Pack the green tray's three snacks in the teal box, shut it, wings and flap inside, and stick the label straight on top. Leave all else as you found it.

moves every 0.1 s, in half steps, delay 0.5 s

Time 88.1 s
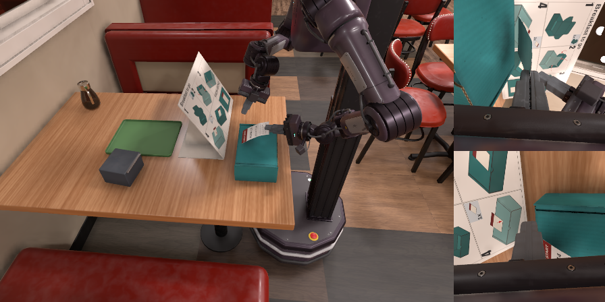C544 R508672481463593504592537491000e557628553 L529673457413524544475403503000e587601377

R503540466 L507514503
R502550489
R501544502
R502530503
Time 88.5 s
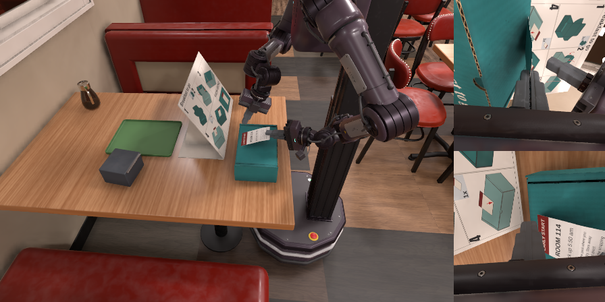C544 R509675467463593504592538491000e549627545 L530680457413525544474404502000e588603380

R502514503
hold
hold
L503498500500500500514
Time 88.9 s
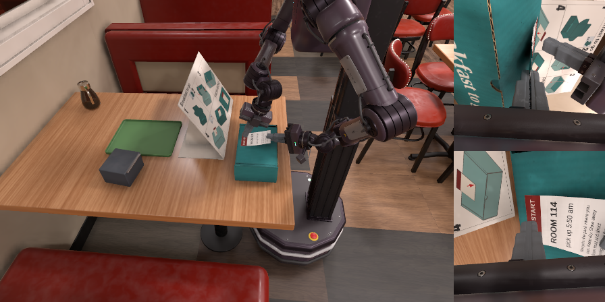C544 R509684459463593504592538491000e540623540 L530683457413525544474404502000e589605382

hold
hold
hold
hold
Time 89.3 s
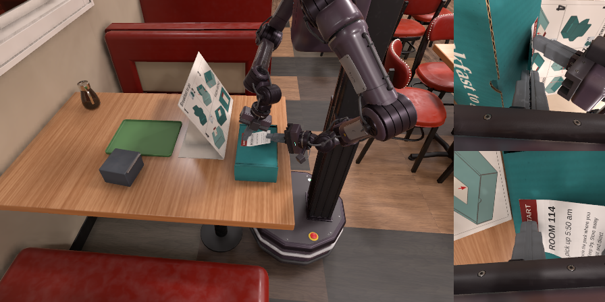C544 R509687459462593504592538491000e537622540 L530683457413525543474404503000e589605382

hold
L510498500
L519498499
L528496498
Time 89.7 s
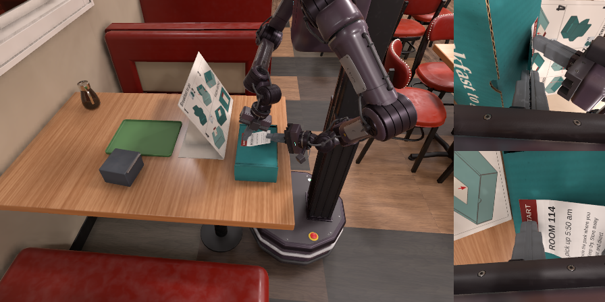C544 R509687459462593504592538491000e537622540 L530683457413525544474404503000e589605382

L531494495
L534486479500500500516
L534474451
L533464433500500500531
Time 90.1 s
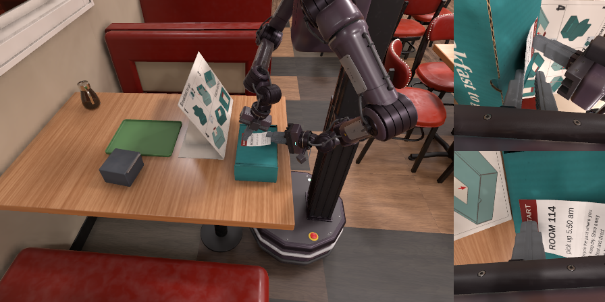C544 R509687459462593504592538491000e537622540 L532683457413525544474404503014e589604382

L534460427
L532460428501500502526
L532460428
L524468444
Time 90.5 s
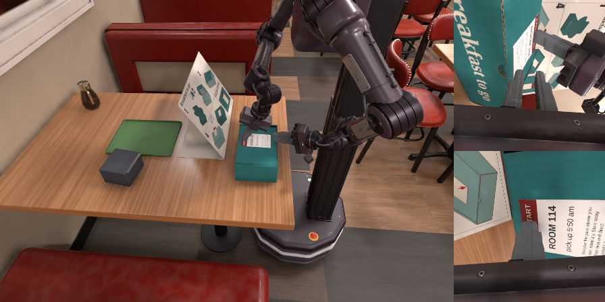C544 R509687459462593503592538491000e537622540 L538682454413525543473404503014e591602381

L512484475
hold
hold
hold
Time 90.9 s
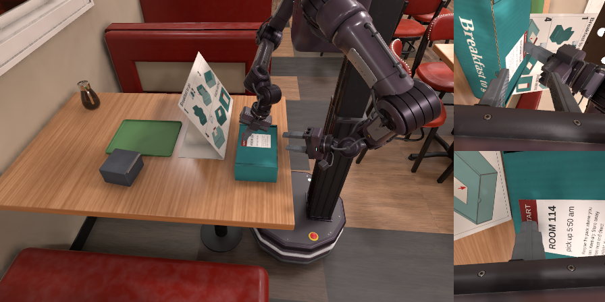C544 R509687459462593504592538491000e537622540 L546672436414525544473404502060e590588371

hold
R508494501
R517484500
R539486497500502500500
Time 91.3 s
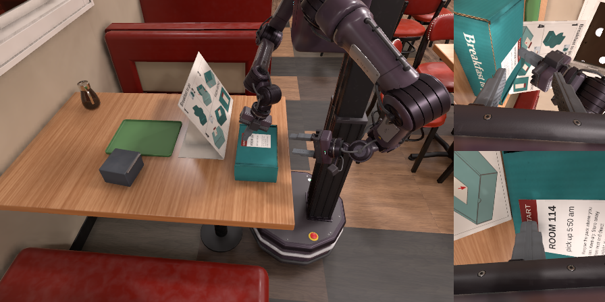C544 R509687459462593504592538491000e537622540 L548669431414525544474404502060e590586369

R558496496 L504498502
R545510498500500500500
R517520500
R501516502
